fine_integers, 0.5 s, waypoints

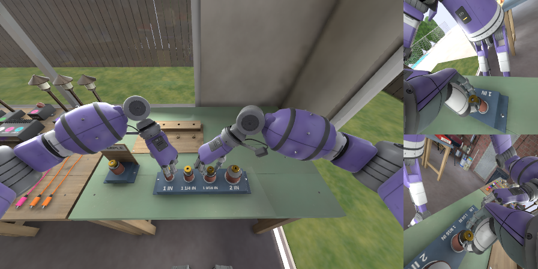R 378 -30 96, 0 1 -100, -25 97 1, 29, tips 15 25 124, 24 69 125, 6 68 125, -10 40 66. L 379 122 95, 0 0 -100, 71 70 0, 15, tips 20 -31 124, 24 -63 125, 6 -60 124, -10 -42 57. Base. Head 0 48. Camera 151 0 528, 67 0 -74, 0 -100 0
37781,-3031,9607,-3984,31112,95,2869,1470,2469,12404,2376,6856,12544,605,6821,12514,-995,3999,6578,37854,12226,9476,12077,29000,-49,1528,2011,-3097,12407,2439,-6296,12519,602,-5955,12447,-1024,-4236,5650,0,0,0,-10,8371

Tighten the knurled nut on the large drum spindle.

37757,-3034,9603,-3982,31114,94,2853,1443,2485,12407,2375,6876,12548,603,6789,12521,-975,4007,6549,37751,12237,9486,12079,29004,-34,53,1439,-4583,11963,2294,-5533,12317,603,-5464,12250,-1023,-4293,5595,-17,16,-3,-6,8369
